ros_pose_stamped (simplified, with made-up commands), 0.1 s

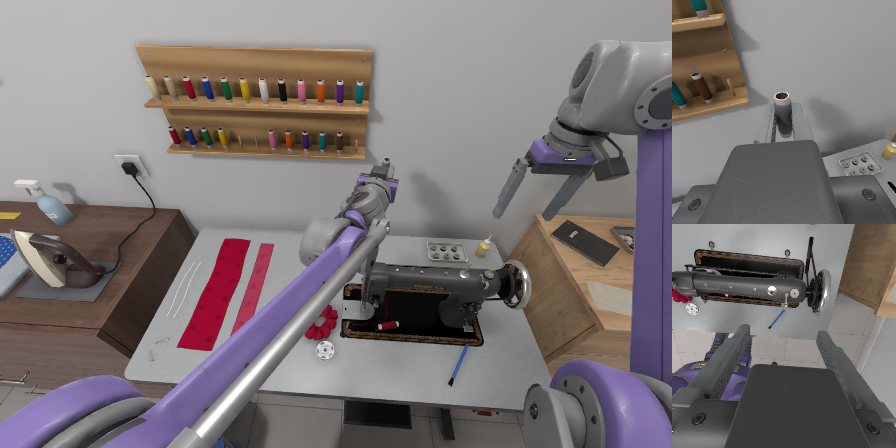R 443 -317 433, 0 0 -100, 0 -100 0, 80. L 618 -76 396, 94 -23 -24, -24 -97 0, 17. Camera 39 5 795, 69 5 -72, 7 -100 0
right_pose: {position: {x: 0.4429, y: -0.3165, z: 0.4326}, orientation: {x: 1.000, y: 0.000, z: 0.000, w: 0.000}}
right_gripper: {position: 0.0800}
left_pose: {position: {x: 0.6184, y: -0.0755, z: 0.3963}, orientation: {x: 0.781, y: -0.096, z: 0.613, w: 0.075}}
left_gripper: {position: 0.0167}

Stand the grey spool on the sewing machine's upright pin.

right_pose: {position: {x: 0.4429, y: -0.3166, z: 0.4326}, orientation: {x: 1.000, y: 0.000, z: 0.000, w: 0.000}}
left_pose: {position: {x: 0.5865, y: -0.1178, z: 0.3794}, orientation: {x: 0.778, y: -0.129, z: 0.606, w: 0.102}}
left_gripper: {position: 0.0000}
